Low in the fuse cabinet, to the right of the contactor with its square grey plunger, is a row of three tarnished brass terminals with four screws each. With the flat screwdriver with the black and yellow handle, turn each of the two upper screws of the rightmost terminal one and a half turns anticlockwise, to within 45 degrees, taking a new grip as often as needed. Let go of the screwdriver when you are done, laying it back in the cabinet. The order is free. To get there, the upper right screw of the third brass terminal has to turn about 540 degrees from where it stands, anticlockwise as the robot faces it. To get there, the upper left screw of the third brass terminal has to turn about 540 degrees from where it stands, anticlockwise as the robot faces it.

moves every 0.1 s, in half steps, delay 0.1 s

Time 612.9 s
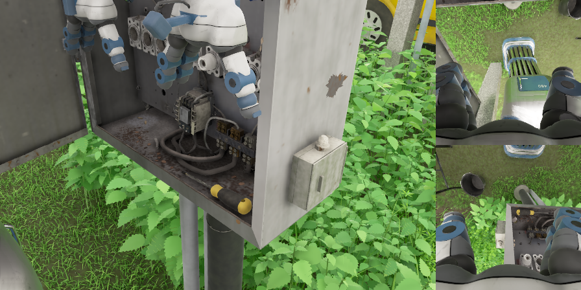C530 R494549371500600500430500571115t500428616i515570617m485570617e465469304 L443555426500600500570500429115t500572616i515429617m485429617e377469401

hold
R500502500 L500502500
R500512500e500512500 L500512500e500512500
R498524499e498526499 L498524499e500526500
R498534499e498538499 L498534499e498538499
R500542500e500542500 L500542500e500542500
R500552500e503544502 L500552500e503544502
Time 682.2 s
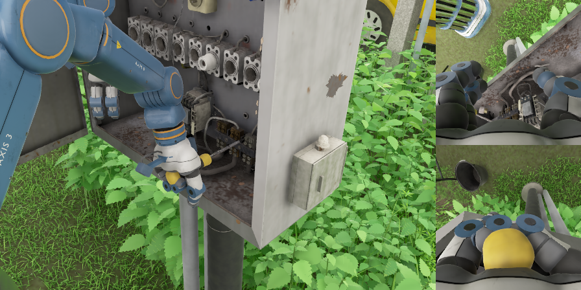C530 R481622410512599493428514568000t500480619i516484572m484485579e443528358 L438591454500600500495500600066t500545616i516456617m485457617e366532427

R470490528570500569500
R474484526567500565500
R479480525566500564500
R481474521567500565500e627572422
R484468518570500569500
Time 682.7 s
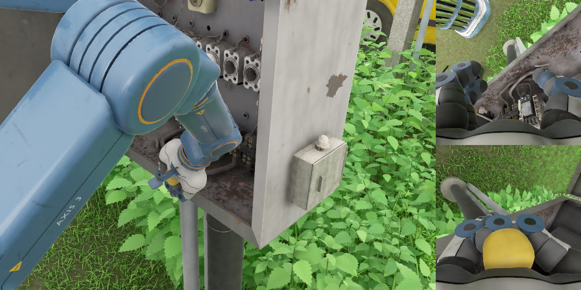C530 R474619418455574551446432551000t500480619i516484572m484485579e477529334 L439591454500600500495500600066t500545616i516456617m485457617e366532427

R485462516575500572500
R492456512579500577500
R500450504582502579500
R507450497584502580500e552694486
R513452492582502579500
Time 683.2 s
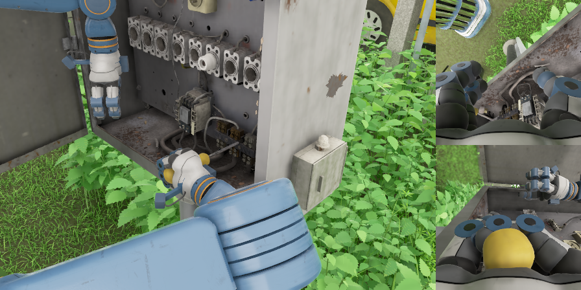C530 R471609421432496573502400495000t500480619i516484572m484485579e505566319 L439591454500600500495500600066t500545616i516456617m485457617e366532427

R516460486573502571500
R518472483563502560500
R514482485549500546500
R510488488533500533500
R506492494519500519500
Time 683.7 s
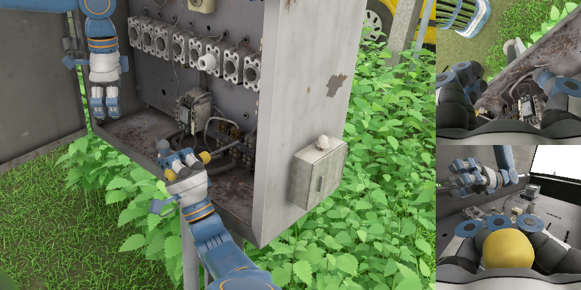C530 R474600418459422547553438442000t500480619i516484572m484485579e505606325 L438591454500600500495500600066t500545616i516456617m485457617e366532427

R503496499
R501498503
R501498503
R502500501
R504502498
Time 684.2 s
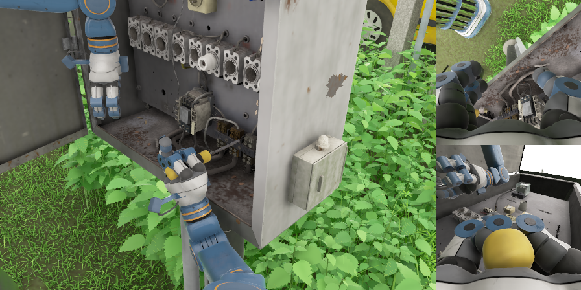C530 R475599418466415540558447438000t500480619i516484572m484485579e503611327 L438591454500600500495500600066t500545616i516456617m485457617e366532427

R500500500
R498494503
R499498502
R505504496
R504502498
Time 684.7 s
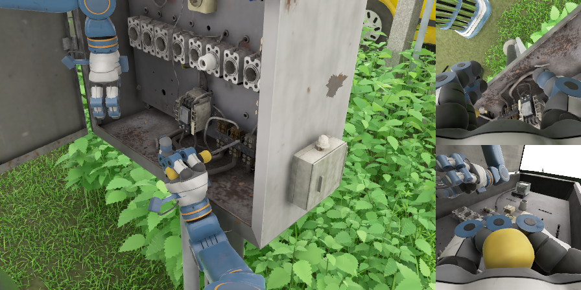C530 R475599418466415540558447438000t500480619i516484572m484485579e503611327 L438591454500600500495500600066t500545616i516456617m485457617e366532427

R501498503
R502498504
R504498505
hold
hold
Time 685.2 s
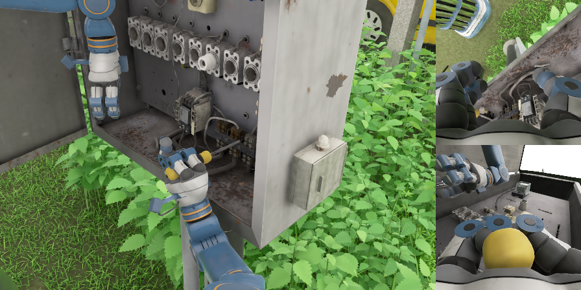C530 R476600418466415540558447438000t500480619i516484572m484485579e503611327 L438591453500600500495500600066t500545616i516456617m485457617e366532427

hold
R501498498
R498498496
hold
hold
R497498501
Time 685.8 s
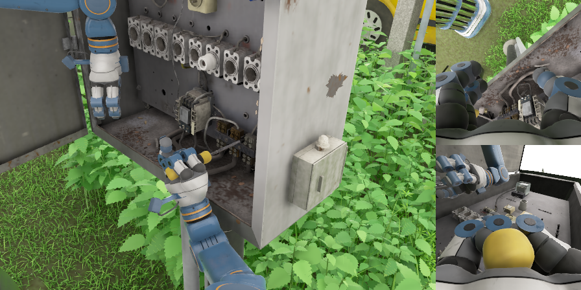C530 R476599417466415540558447438000t500480619i516484572m484485579e503611327 L439591454500600500495500600066t500545616i516456617m485457617e366532427

R499498502
R502500501
R501500498
R500498500
R499496502
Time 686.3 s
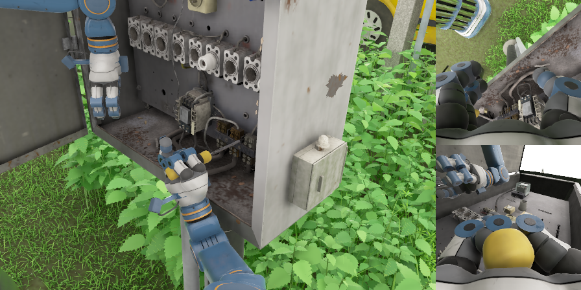C530 R476600418466415540558447438000t500480619i516484572m484485579e503611327 L438591454500600500495500600066t500545616i516456617m485457617e366532427

R500498500
R504502498
R503502499
R501498503
R502498504
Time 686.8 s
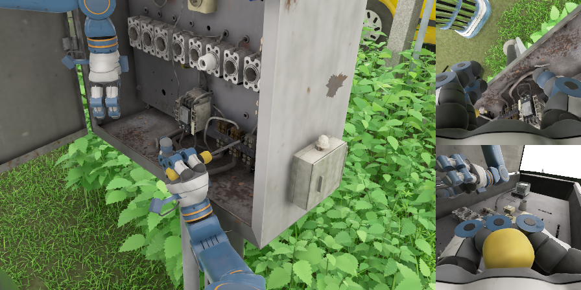C530 R476600418466415540558447438000t500480619i516484572m484485579e503611327 L438591453500600500495500600066t500545616i516456617m485457617e366532427

hold
hold
R500498500
R497498498
R498500496
R499502497
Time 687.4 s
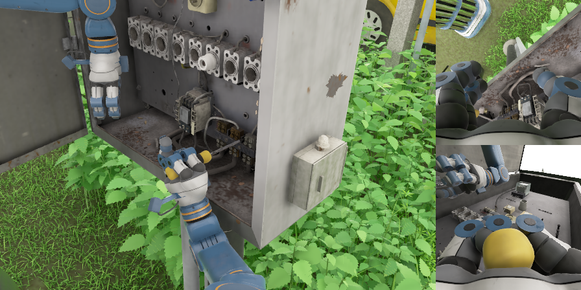C530 R475599418466415540558447438000t500480619i516484572m484485579e503611327 L439591454500600500495500600066t500545616i516456617m485457617e366532427

hold
R499498502
R500498500
R501500498
R500500500
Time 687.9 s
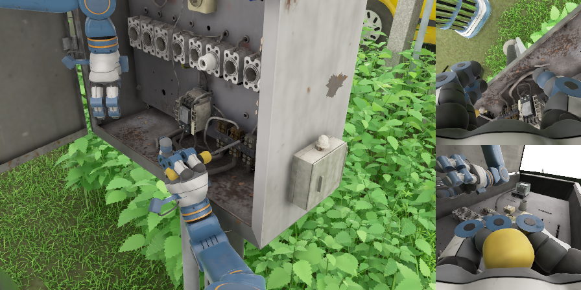C530 R476600418466415540558447438000t500480619i516484572m484485579e503611327 L438591454500600500495500600066t500545616i516456617m485457617e366532427

R499496502
R500498500
R502502497
R501500498
R502498501
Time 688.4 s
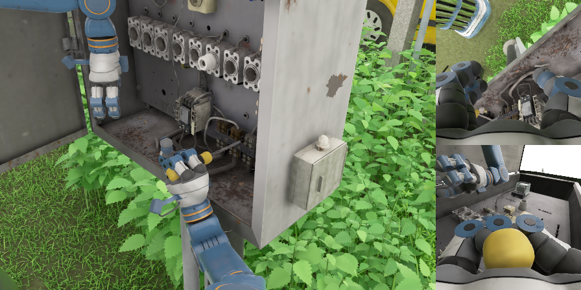C530 R476600417466415540558447438000t500480619i516484572m484485579e503611327 L438591454500600500495500600066t500545616i516456617m485457617e366532427

R501498503
R501498503
hold
hold
R498502503492500490500
R495504508481500481500
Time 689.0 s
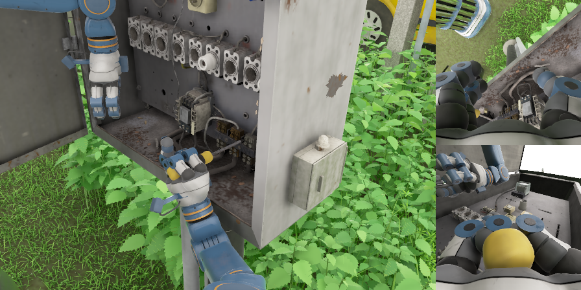C530 R476600418466415540558447438000t500480619i516484572m484485579e503611327 L438591454500600500495500600066t500545616i516456617m485457617e366532427

R492508512472500473500e520438484
R490512512467500467500
R491514511465500463500
R492516509465500463500
R495518508463500462500
